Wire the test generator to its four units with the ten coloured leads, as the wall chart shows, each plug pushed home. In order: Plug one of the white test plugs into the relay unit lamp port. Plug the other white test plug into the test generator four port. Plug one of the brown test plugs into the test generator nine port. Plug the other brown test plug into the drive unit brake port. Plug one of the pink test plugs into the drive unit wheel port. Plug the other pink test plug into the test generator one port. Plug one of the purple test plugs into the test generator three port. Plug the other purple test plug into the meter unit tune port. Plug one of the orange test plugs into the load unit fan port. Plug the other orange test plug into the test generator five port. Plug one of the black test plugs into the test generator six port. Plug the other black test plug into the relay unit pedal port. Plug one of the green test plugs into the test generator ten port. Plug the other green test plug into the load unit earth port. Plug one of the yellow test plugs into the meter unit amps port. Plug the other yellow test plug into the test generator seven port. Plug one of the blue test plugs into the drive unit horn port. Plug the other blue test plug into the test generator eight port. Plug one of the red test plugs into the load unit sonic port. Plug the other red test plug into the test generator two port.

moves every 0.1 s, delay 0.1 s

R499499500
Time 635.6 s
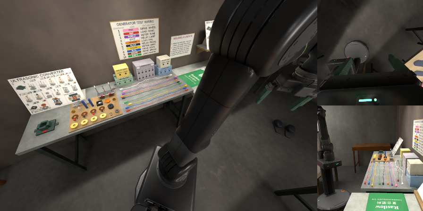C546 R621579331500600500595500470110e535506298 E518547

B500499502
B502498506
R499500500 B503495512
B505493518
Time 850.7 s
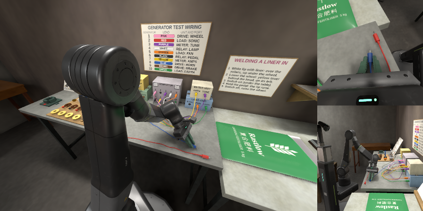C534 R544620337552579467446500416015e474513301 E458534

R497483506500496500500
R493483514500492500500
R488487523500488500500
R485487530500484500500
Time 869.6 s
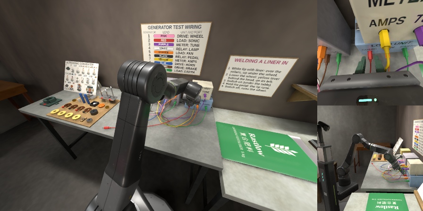C534 R556605415518579559596500471026e488522317 E458534

R494465483
R492458480
R490456479500499500500
R484465481500495500500
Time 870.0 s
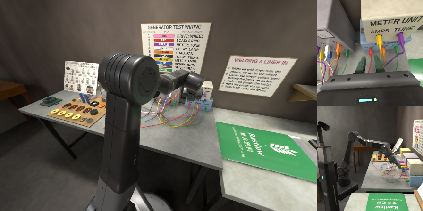C534 R553588407518579559596500471026e482516306 E458534

R475480485500490500500
R467494487500487500500
R460501489500484500500
R457504489500482500500
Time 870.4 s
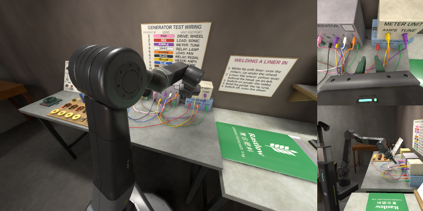C534 R540584401507579561599500490026e476513297 E458534

R456506489500481500500
R456506489500481501500
R456506488499481501500
R456505488499481500500
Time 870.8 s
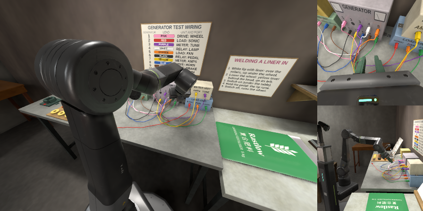C534 R518587396487579560598500522026e471511291 E458534

R455505489500481500500
R456505488500482501500
R456506488500482501500
R456505488500481500500
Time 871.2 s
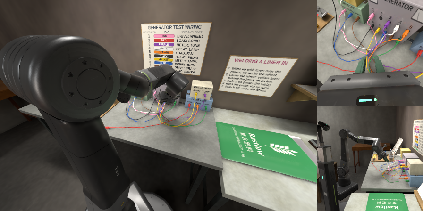C534 R502589391473579555590500544026e468510286 E458534

R456505488500481500500
R456505488500481500500
R457505488500481500500
R456506487499481501500
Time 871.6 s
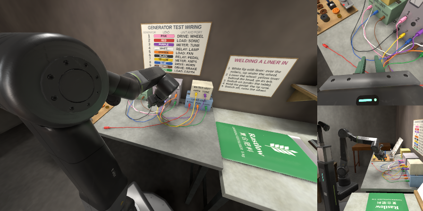C534 R483591386459579545573499568026e465509283 E458534

R456506487499482501500
R457505488500482500500
R457505488500481500500
R457505488500481500500
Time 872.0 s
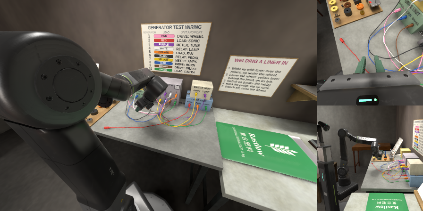C534 R461594380446579529548500588026e463509282 E458534

R457505487500482501500
R457505487500482501500
R458506487500481500500
R458506488500481500500
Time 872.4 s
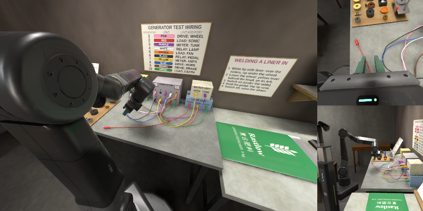C534 R445597375441579516525500597026e462509283 E458534

R457505487500482500500
R459508488500483500500
R461515489500484501500
R469519492499489501500
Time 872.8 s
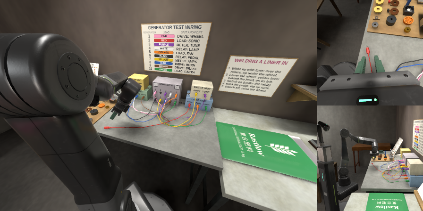C534 R427601370439579500499500600026e459510288 E458534

R480518496500495500500
R490513498500498500500
R497506498
hold
